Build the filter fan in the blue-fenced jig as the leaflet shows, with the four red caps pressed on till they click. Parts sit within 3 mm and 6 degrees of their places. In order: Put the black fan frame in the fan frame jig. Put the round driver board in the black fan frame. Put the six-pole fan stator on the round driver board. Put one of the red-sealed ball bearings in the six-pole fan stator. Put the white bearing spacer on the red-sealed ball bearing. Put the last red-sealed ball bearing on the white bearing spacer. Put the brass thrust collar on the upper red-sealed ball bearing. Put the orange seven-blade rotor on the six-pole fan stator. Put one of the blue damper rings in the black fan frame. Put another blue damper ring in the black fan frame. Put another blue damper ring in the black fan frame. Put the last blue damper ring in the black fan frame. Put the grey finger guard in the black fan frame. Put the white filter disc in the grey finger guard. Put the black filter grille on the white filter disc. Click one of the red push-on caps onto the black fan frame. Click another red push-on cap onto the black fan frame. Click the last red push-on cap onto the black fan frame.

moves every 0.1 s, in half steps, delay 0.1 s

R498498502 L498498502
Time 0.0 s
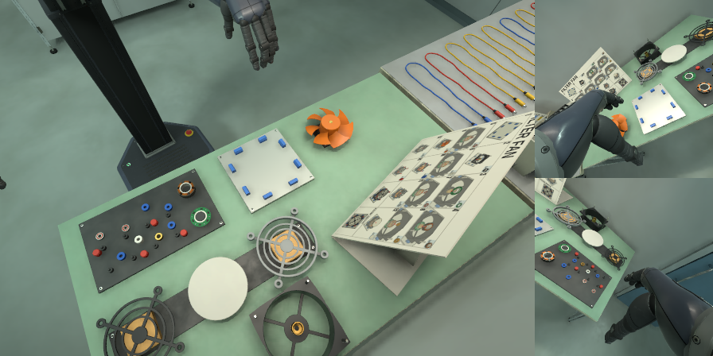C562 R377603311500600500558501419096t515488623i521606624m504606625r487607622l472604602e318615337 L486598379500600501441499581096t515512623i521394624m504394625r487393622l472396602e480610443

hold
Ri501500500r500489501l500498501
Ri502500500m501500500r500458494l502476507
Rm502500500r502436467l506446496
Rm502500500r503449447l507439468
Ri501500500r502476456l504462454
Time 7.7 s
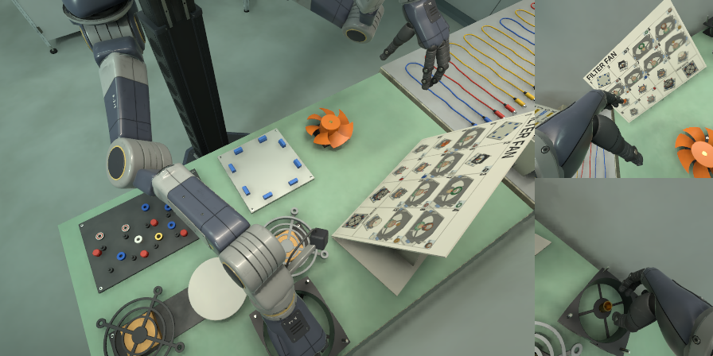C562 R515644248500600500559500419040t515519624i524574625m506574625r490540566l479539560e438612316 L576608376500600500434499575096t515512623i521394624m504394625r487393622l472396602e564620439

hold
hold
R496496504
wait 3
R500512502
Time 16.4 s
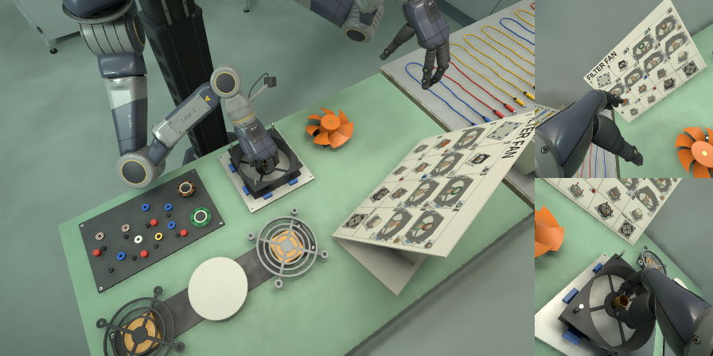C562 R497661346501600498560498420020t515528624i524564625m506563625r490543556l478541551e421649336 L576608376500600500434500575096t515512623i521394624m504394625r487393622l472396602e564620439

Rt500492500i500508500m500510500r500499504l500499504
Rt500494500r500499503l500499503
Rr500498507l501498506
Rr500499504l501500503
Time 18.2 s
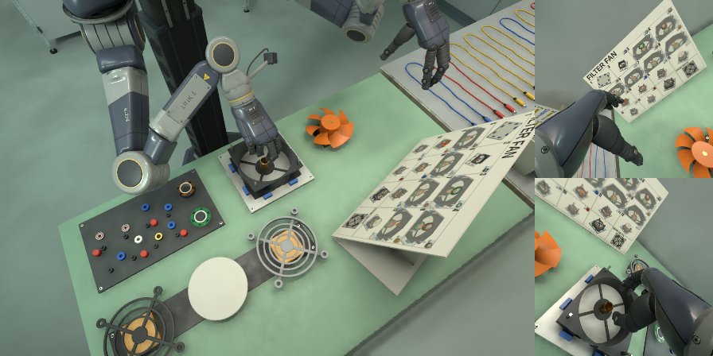C562 R497643346501600498560498420038t515520624i524573625m506574625r490541566l479539559e430632323 L576608376500600500434499575096t515512623i521394624m504394625r487393622l472396602e564620439

R498482502e504470486
hold
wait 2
Rt500499501i500502501m500499500
Rt499493502i498510502m499491496
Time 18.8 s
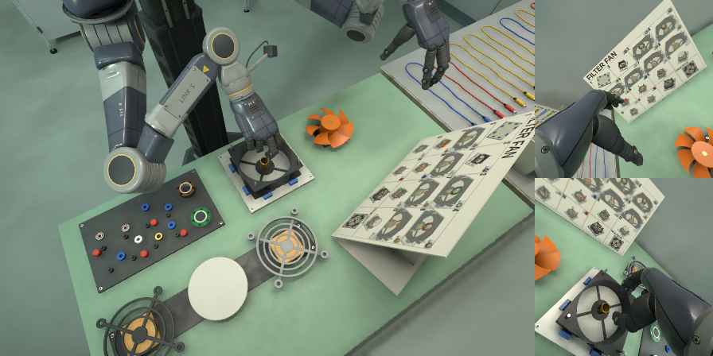C562 R497640346501600498560498420038t515520624i524573625m506574625r490541566l479539559e432623318 L576608376500600500434499575096t515512623i521394624m504394625r487393622l472396602e564620439

Rt500481502i496521502m499478480
Rt500474500i493526499m499472461
Rt501476497i495522496m500481456
Rt500485497i496512497m501492474
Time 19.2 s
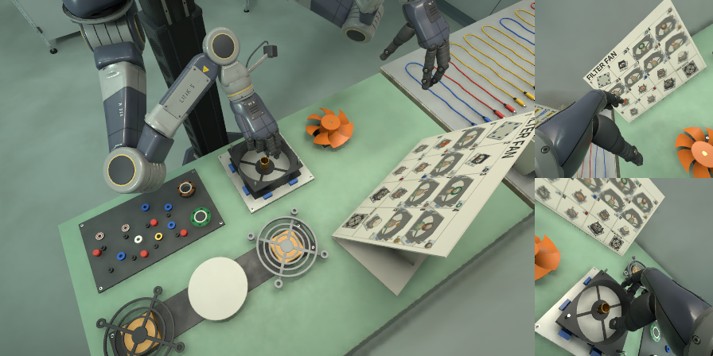C562 R497640346501600498560498420050t515507626i521589628m506557612r490541566l479539559e431623318 L576608376500600500434499575096t515512623i521394624m504394625r487393622l472396602e564620439

Ri497505498m501499489
Rm501500496
hold
Rm500500498 B498498495
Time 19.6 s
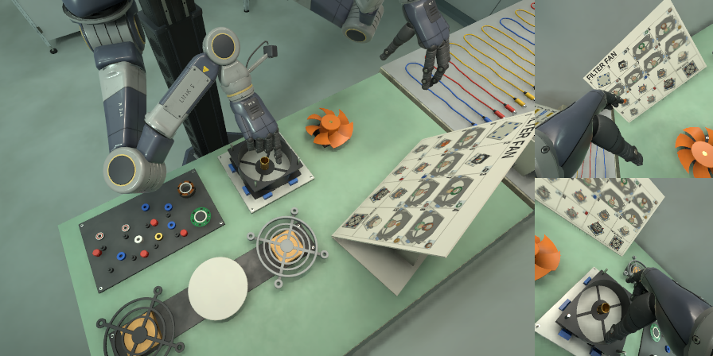C562 R497640346501600498560498420072t515488623i515606624m506543576r490541566l479539559e431623318 L576608376500600500434499575096t515512623i521394624m504394625r487393622l472396602e564620439

B494493481
B488486463
B484482452
L486494498 B483481451
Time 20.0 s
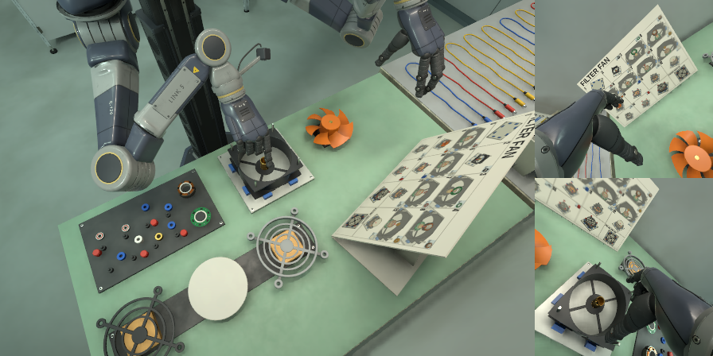C562 R488640344500600498555498417072t515488623i515606624m506544575r490541566l479539559e421623319 L570609369499600500439499579096t515512623i521394624m504394625r487393622l472396602e560620432

B486485461
B493492478
hold
hold
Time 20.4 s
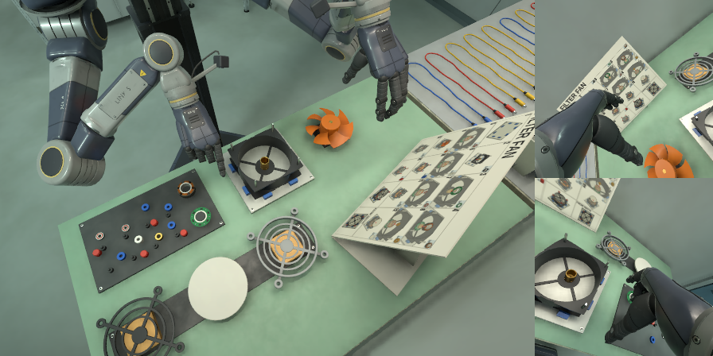C562 R466640339501600498546498411072t515488623i515606624m506543574r490541566l479539559e398623323 L550608355501600501448500585096t515512623i521394624m504394625r487393622l472396602e550620419

hold
hold
hold
hold
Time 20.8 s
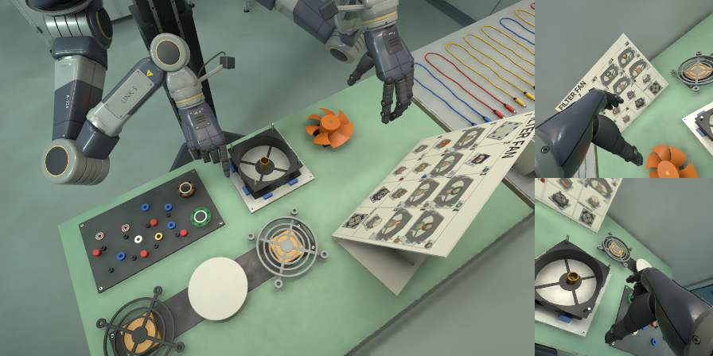C562 R469640339500600498545498411072t515488623i515606624m506543574r490541566l479539559e399623323 L552609354500600501448499585096t515512623i521394624m504394625r487393622l472396602e551620419

hold
R502500500
hold
Rt500501500i500499500
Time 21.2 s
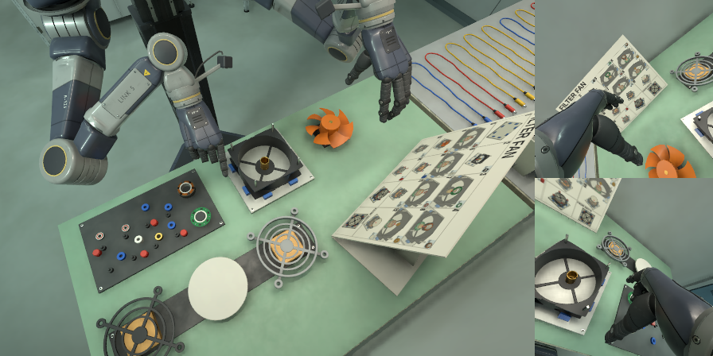C562 R468640339500600498545498411072t515488623i515606624m506543574r490541566l479539559e399623323 L551608354500600500448499586096t515512623i521394624m504394625r487393622l472396602e551620419

R494494494500498500500t500509502i500491502e486490494
R488490478500494500500t500512501i500489501e464474490
R482488456500488500500t500514500i500484497e426456486
R474492434500482500500t500511495i500487492e398460496
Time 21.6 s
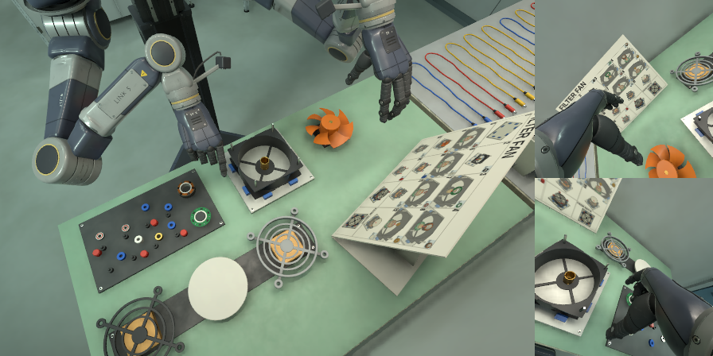C562 R467639337500600498547498412060t515495625i515598625m506543574r490541566l479539559e395620322 L551608355500600500448499586096t515512623i521394624m504394625r487393622l472396602e551620419

R470496428502480500500t500511489i501486483e402486512
R472500436502482500500t501512484i501489486e422506520
R478504448500484498500t501510486i501491491
R484508456500484498500t500507492i500497498e458524524
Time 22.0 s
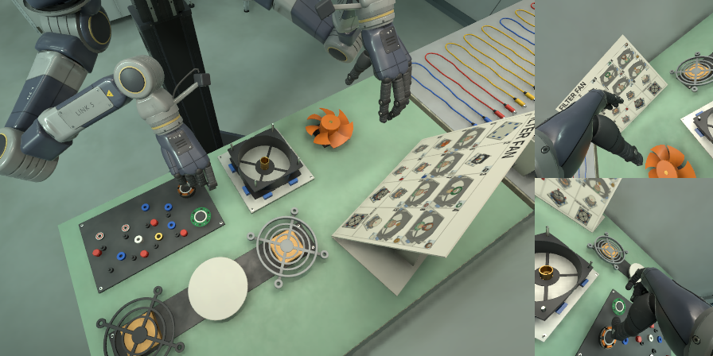C562 R462638324500600499558500418037t515509617i516580613m506543574r490541566l479539559e376616323 L551608354500600500448500586096t515512623i521394624m504394625r487393622l472396602e551620419

R486516462500486500500t500503497i500497500e470530524
R486524468500488500500t500502499i500499499
R488530474500488500500t500504499i500497499m500500498r500500499l500500499
R490536478500488500500t500502500i500499500m500500499r500500501l500500501
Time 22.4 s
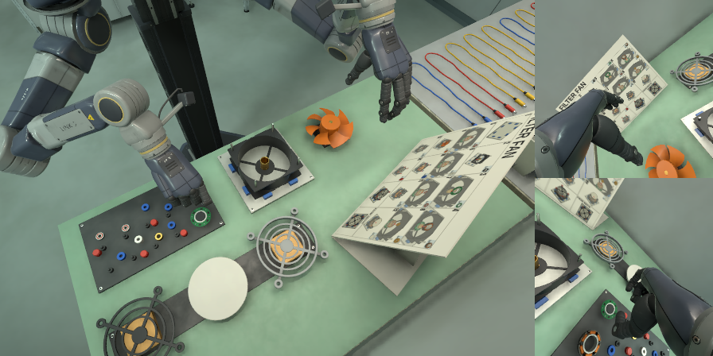C562 R458642313500600500568500427026t516518606i516574608m506543574r490541566l479539559e368621328 L551608354500600500448499586096t515512623i521394624m504394625r487393622l472396602e551620419

R492542484500488500500t500502500i500497500r500499500l500499500
R494548488500486500500t500499500i500501500m500500501r500500501l500500501
R496548492500488500500t501500500i500501500
R498540498500492498500
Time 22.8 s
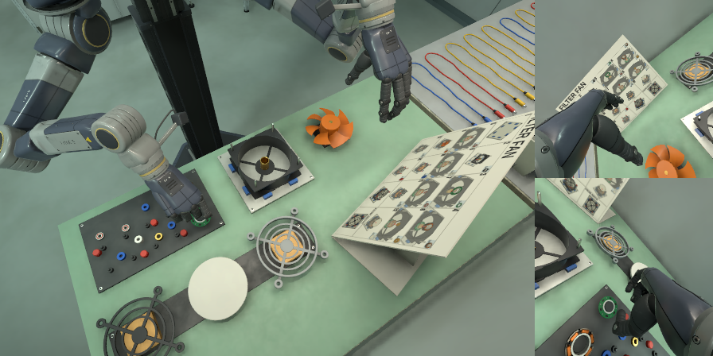C562 R457650309500600500574500433022t516521606i517572607m506543573r490540566l479539559e363627334 L551608354500600501448499586096t515512623i521394624m504394625r487393622l472396602e551620419

R498524500
R500508502498498500500
hold
hold
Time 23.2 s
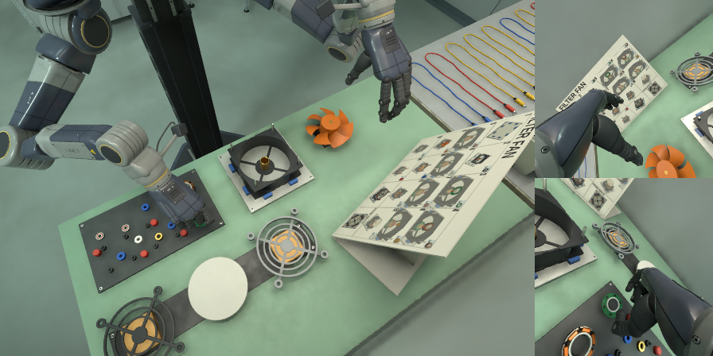C562 R457658308500600500578500437023t517521606i517573607m506544574r490541566l478539560e362630337 L551608354500600501448499586096t515512623i521394624m504394625r487393622l472396602e551620419

R498498502
Re498492496
hold
hold
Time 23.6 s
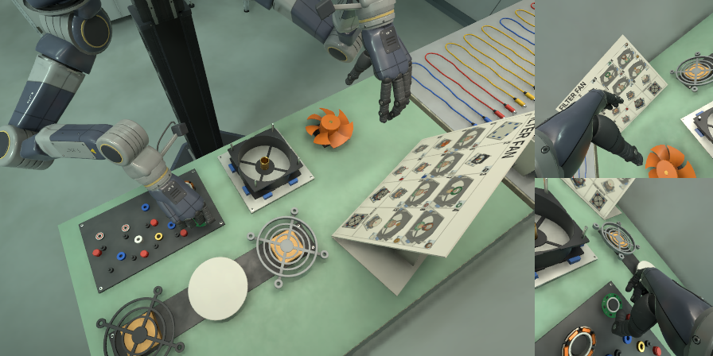C562 R457658308500600500578500437023t517521606i517573607m506544574r490541566l478539560e362630336 L551608354500600501448499586096t515512623i521394624m504394625r487393622l472396602e551620419

hold
hold
R498518504
R498538504502500500500
R498542502
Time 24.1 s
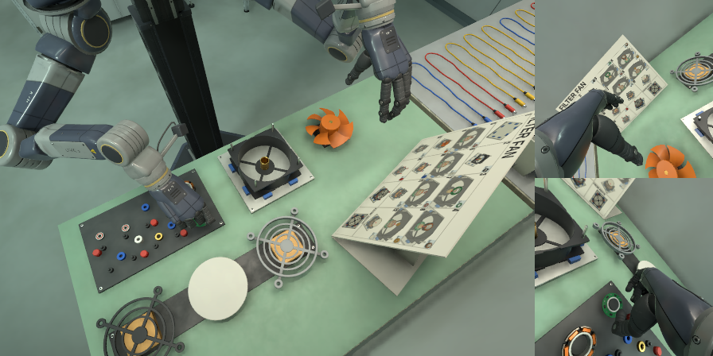C562 R457659308500600500578500437023t517521606i517573607m506544574r490541566l478539560e361630337 L551608354500600501448499586096t515512623i521394624m504394625r487393622l472396602e551620419

R498536502
R498522502
R498508502t500504500i500496500
R500502502t500511500i501489500
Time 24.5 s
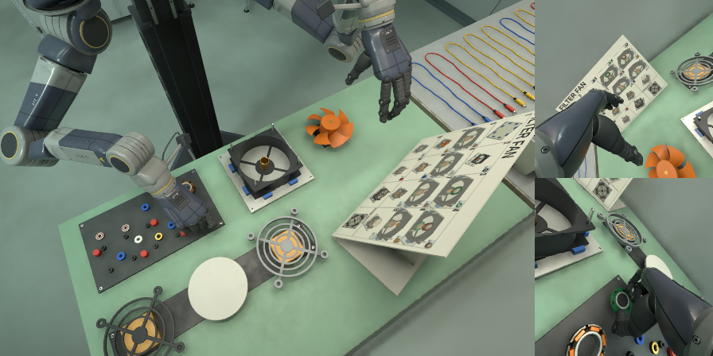C562 R456667309500600501578501437023t517521606i517573607m506544574r490541566l478539560e361634340 L551608354500600501448499586096t515512623i521394624m504394625r487393622l472396602e551620419

R500502502t499502500i500498500r500500499l500500499
Rt500503499i500497499m500500497r500500497l500500498
Ri500499499l501500497
Rm500500497r500500497
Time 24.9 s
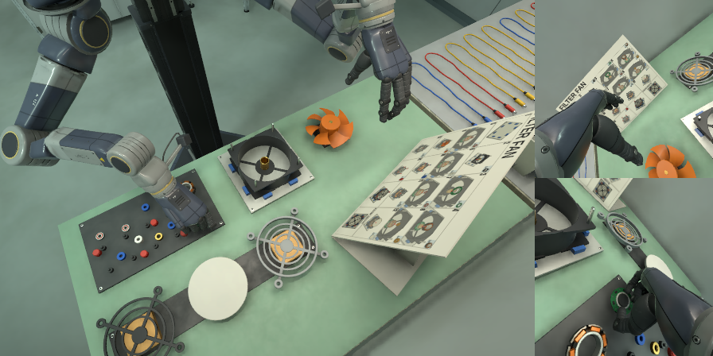C562 R456667309500600501578500437015t517525606i517568607m506544574r490541565l478539559e361635341 L551608355500600500448500586096t515512623i521394624m504394625r487393622l472396602e551620419

Rt500503500i500498500m500500497r500500497l501501498
Rt500504500i500497500m500500497l500500498
Rm500500497r500501498l500500498
Rt501504499r500501498l500500498
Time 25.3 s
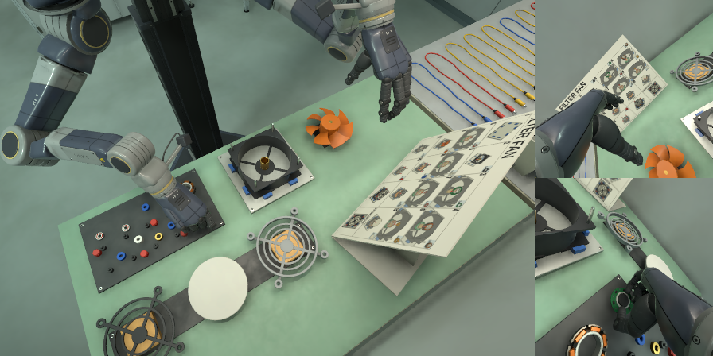C562 R456667309500600501578500437015t517526606i517568607m506544569r490541562l479540556e361635341 L551608354500600500448499586096t515512623i521394624m504394625r487393622l472396602e551620419

hold
hold
R498496502
R498488502
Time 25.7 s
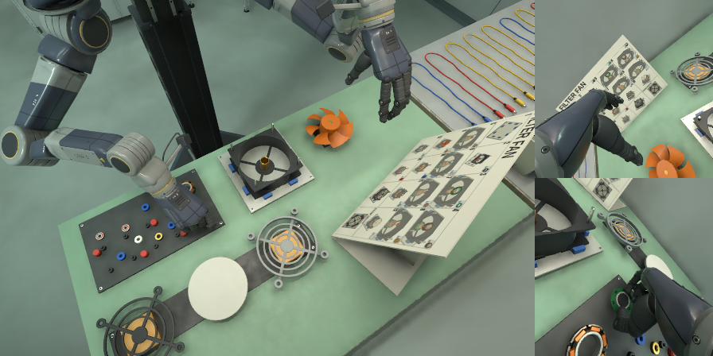C562 R456667309500600501578500437015t517526606i517568607m506544568r490541560l479540554e361635341 L551608354500600501448499586096t515512623i521394624m504394625r487393622l472396602e551620419

R502466502t500504499i501495499m500500499
R504446504t500503499i501496499m500501498r500501498l500501499e508472472
R508442510i501497499r500501499e510468470
R514446516e518472470
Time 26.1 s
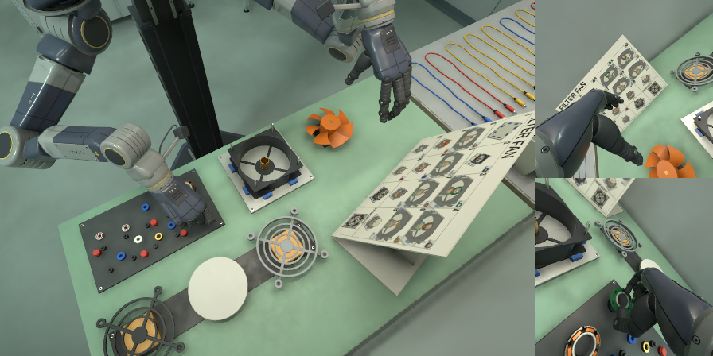C562 R457659309500600501578500437015t517526607i517568608m506544566r490542559l478541553e362631337 L551608354500600501448500586096t515512623i521394624m504394625r487393622l472396602e551620419

R520452522m500500501l501500500e526476470
R526458528e532478470
R534466534e540480470
R540472540e548482470
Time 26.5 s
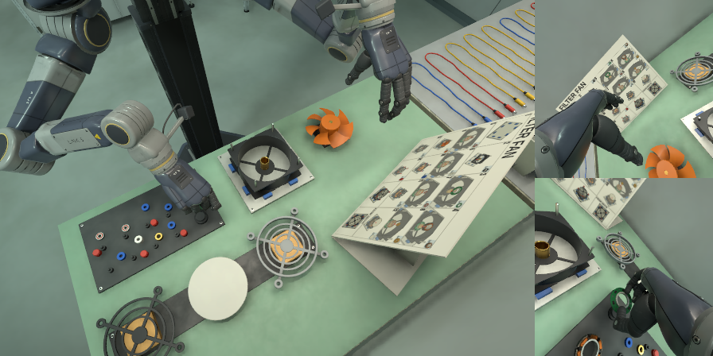C562 R462649314500600500578500437015t517526606i518568608m506544567r490542559l479541553e367626331 L551608354500600501448499586096t515512623i521394624m504394625r487393622l472396602e551620419

R548478546e558484470
R556484554e568484472
R564492562e580484474
R570498568
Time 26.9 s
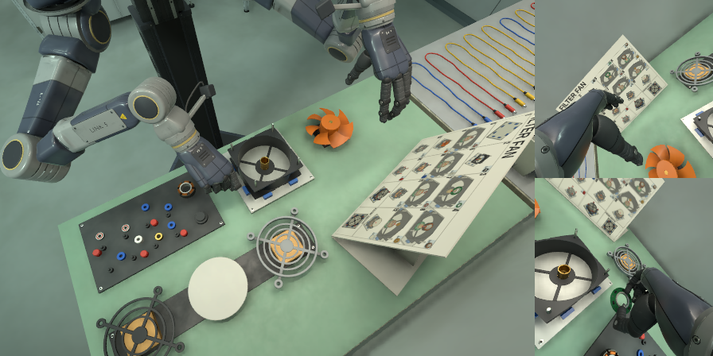C562 R474645325500600501578500437015t517526606i518568608m506544567r490542559l479541553e379622324 L551608354500600501448499586096t515512623i521394624m504394625r487393622l472396602e551620419

R570504568
R566510564
R558516556
R546524546e560502508
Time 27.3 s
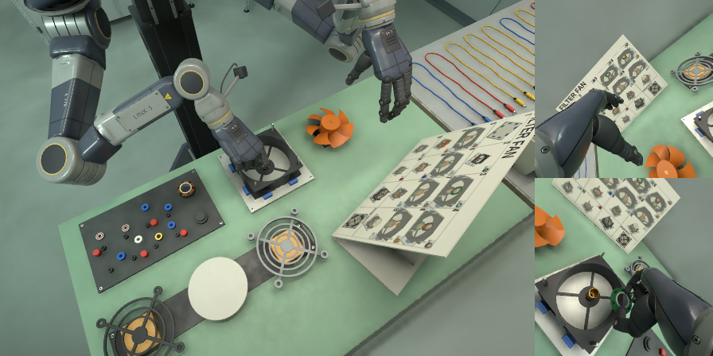C562 R489647339500600500578501437015t517526606i518568608m506544567r490542559l479541553e400620322 L552608355500600501448499585096t515512623i521394624m504394625r487393622l472396602e551620419

R534530536e538506508
R522534524e522514510
R510536512e508518510
R504532506e498516506
